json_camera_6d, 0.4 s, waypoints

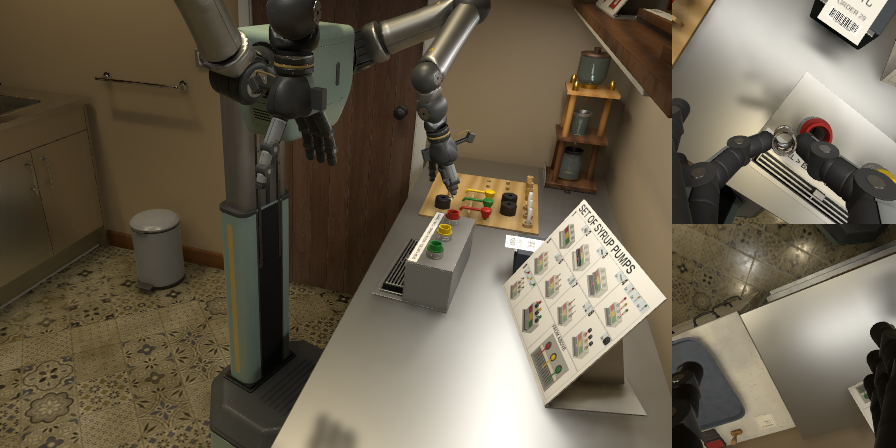R -68 -95 875, -4 89 45, 58 -35 74, 126, tips 0 -75 145, 23 74 147, 0 74 147, -23 74 147. L 312 -101 1475, 30 82 49, 19 45 -87, 15, tips 0 17 145, 23 -78 145, 0 -15 146, -23 -86 142. Base. Camera 1626, 3 -90 -44
{"right": {"position": [-0.068, -0.095, 0.875], "rotation": [-0.815, -0.284, 0.505, 0.579, -0.346, 0.739], "gripper": 0.126, "thumb": [0.000, -0.075, 0.145], "index": [0.023, 0.074, 0.147], "middle": [0.000, 0.074, 0.147], "ring": [-0.023, 0.074, 0.147]}, "left": {"position": [0.312, -0.101, 1.475], "rotation": [0.934, -0.357, 0.024, 0.193, 0.446, -0.874], "gripper": 0.015, "thumb": [0.000, 0.017, 0.145], "index": [0.023, -0.078, 0.145], "middle": [0.000, -0.015, 0.146], "ring": [-0.023, -0.086, 0.142]}, "base": [0.000, 0.000, 0.000]}

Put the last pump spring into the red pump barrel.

{"right": {"position": [-0.068, -0.095, 0.875], "rotation": [-0.815, -0.283, 0.506, 0.579, -0.346, 0.739], "gripper": 0.126, "thumb": [0.000, -0.075, 0.145], "index": [0.023, 0.074, 0.147], "middle": [0.000, 0.074, 0.147], "ring": [-0.023, 0.074, 0.147]}, "left": {"position": [0.302, -0.078, 1.438], "rotation": [0.934, -0.357, 0.027, 0.194, 0.441, -0.876], "gripper": 0.000, "thumb": [0.000, 0.010, 0.142], "index": [0.023, -0.078, 0.145], "middle": [0.000, -0.003, 0.142], "ring": [-0.023, -0.089, 0.140]}, "base": [0.000, 0.000, 0.000]}
